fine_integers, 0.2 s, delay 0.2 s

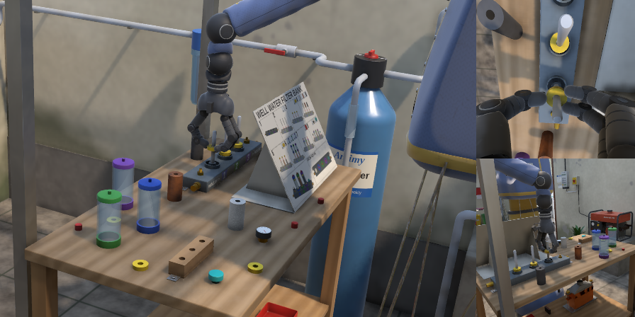R 801 -354 94, 0 1 -100, -100 -1 0, 26, tips 0 -26 159, 15 23 160, -15 22 160. Base. Camera -21 1427 798, 36 -87 -35, -91 -41 8
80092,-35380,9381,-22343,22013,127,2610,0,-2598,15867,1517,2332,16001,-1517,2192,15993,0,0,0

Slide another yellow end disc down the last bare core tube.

80132,-35373,5198,-22323,21987,79,1126,0,-2446,15816,1517,2136,15950,-1517,1952,15926,1,0,4
